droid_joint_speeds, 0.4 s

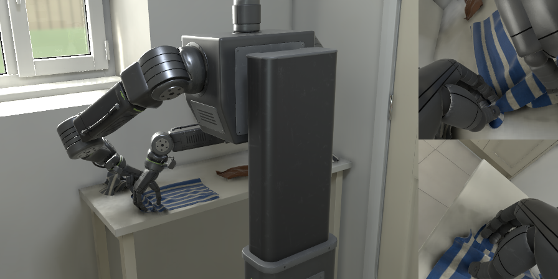R joints 44 3 -78 73 50 -62 -16, 410 118 818, -4 -24 -97, 14 96 -24, 33, tips 12 16 105, 18 61 105, 3 62 105, -11 63 102, -23 65 92. L joints 52 31 -79 63 105 -47 -71, 527 118 816, 0 -4 -100, -14 99 -4, 0, tips 14 -37 102, 19 -50 106, 4 -48 105, -11 -43 102, -23 -45 92. Torso joints 822. Base. Camera -807 645 1420, 82 -50 -29, -53 -85 -3

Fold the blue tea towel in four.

[-0.03, 0.03, -0.02, 0.09, -0.04, -0.02, 0.06, 0.58, 0.000, 0.000, 0.000, -0.001, 0.003, 0.001, 0.000, 0.000, 0.000, 0.000, 0.000, 0.000, 0.000, 0.000, 0.000, 0.00, 0.00, 0.00, 0.00, 0.00, 0.00, 0.00, 1.00, 0.000, 0.000, 0.000, 0.000, 0.000, 0.000, 0.000, 0.000, 0.000, 0.000, 0.000, 0.000, 0.000, 0.000, 0.000, 0.000, 0.000, 0.000, 0.000]
